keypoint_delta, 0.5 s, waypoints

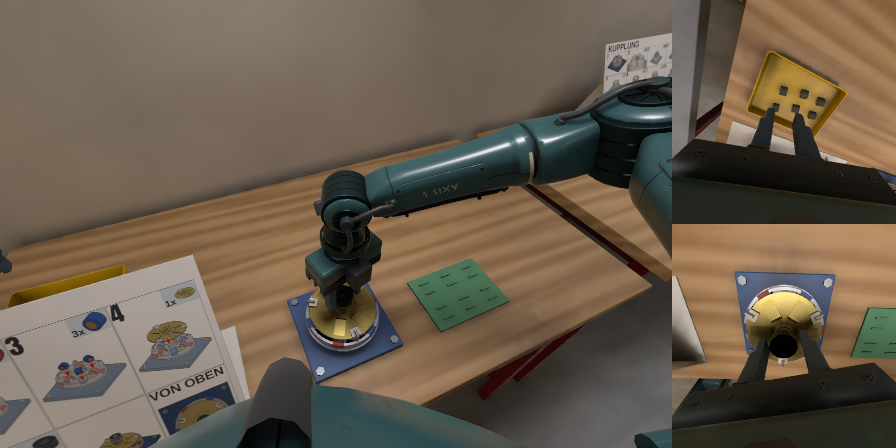R 12 465 292, 0 100 -1, 79 1 61, 43. L -548 401 297, -1 100 1, 83 0 56, 26. Base. Head -8 45. Camera 569, 0 71 70, 100 0 0

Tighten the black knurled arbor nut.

R500500500544501518456500480 L500501500500500500500500500 B500500500
